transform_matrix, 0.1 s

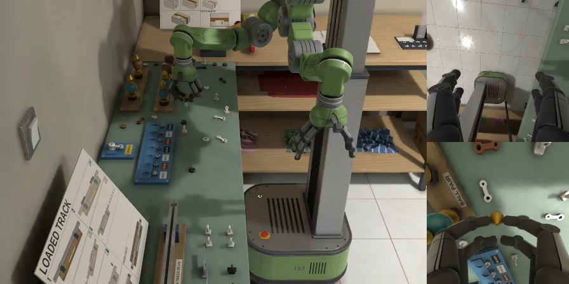R 461 1 54, -1 0 -100, -94 33 1, 17, tips 19 -18 131, 18 16 131, -18 11 130, -18 -9 129. L 54 566 209, 0 0 -100, 100 7 0, 126, tips 18 74 147, 18 -74 147, -18 -74 147, -18 74 147. Base. Camera 348 1728 1016, 0 -83 -56, -100 0 -1
right matrix: -0.331 -0.944 -0.007 0.461 -0.944 0.331 0.004 0.001 -0.002 0.008 -1.000 0.054; gripper: 0.017; thumb: 0.019 -0.018 0.131; index: 0.018 0.016 0.131; middle: -0.018 0.011 0.130; ring: -0.018 -0.009 0.129
left matrix: -0.066 0.998 0.002 0.054 0.998 0.066 -0.001 0.566 -0.001 0.002 -1.000 0.209; gripper: 0.126; thumb: 0.018 0.074 0.147; index: 0.018 -0.074 0.147; middle: -0.018 -0.074 0.147; ring: -0.018 0.074 0.147
base: 0.000 0.000 0.000

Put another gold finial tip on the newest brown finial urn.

right matrix: -0.041 -0.999 -0.009 0.468 -0.999 0.041 0.001 -0.034 -0.001 0.009 -1.000 0.090; gripper: 0.002; thumb: 0.019 -0.017 0.130; index: 0.018 0.013 0.130; middle: -0.018 0.013 0.130; ring: -0.018 -0.010 0.129
left matrix: -0.066 0.998 0.002 0.054 0.998 0.066 -0.001 0.565 -0.001 0.001 -1.000 0.209
